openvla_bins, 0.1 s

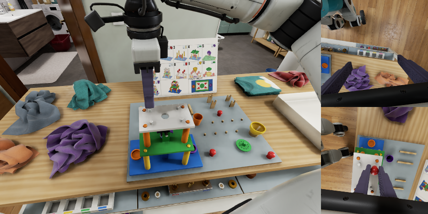R -31 -20 389, 0 73 69, -12 -68 72, 22. L -407 107 127, 0 73 68, -91 28 -30, 128. Base. Head -24 43. Camera 519, 0 -73 -68

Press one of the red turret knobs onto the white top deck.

128 128 128 128 128 128 0 128 128 128 128 128 128 255 128 128 128 128 128
